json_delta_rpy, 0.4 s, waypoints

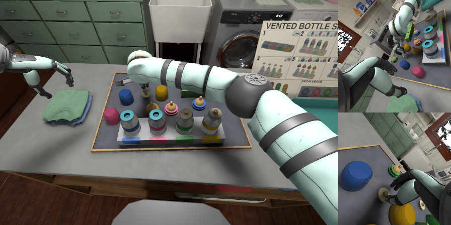R 591 139 55, 0 0 -100, 99 17 0, 24, tips 13 22 105, 18 57 106, 3 59 106. L 420 326 214, 0 0 -100, -82 58 0, 46, tips 12 -10 105, 18 -68 105, 3 -69 105. Base. Head 3 45. Camera 153 8 493, 59 4 -81, 6 -100 -1

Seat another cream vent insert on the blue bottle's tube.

{"right": {"position": {"x": 1.1, "y": 0.2, "z": -23.6}, "rotation": {"roll": 0.0, "pitch": -0.1, "yaw": 0.0}, "grip": 0.15, "thumb": {"thumb_x": 0.5, "thumb_y": 10.0, "thumb_z": -2.0}, "index": {"index_x": -0.6, "index_y": -6.6, "index_z": -1.1}, "middle": {"middle_x": 0.0, "middle_y": -3.8, "middle_z": -0.9}}, "left": {"position": {"x": 0.3, "y": -0.6, "z": 0.2}, "grip": 0.59, "thumb": {"thumb_x": 0.3, "thumb_y": 1.5, "thumb_z": 0.0}, "index": {"index_x": 0.0, "index_y": -0.1, "index_z": 0.0}, "middle": {"middle_x": -0.1, "middle_y": -0.5, "middle_z": 0.0}}, "base": {"forward": -0.4, "left": 0.0, "turn_left": 0.0}}
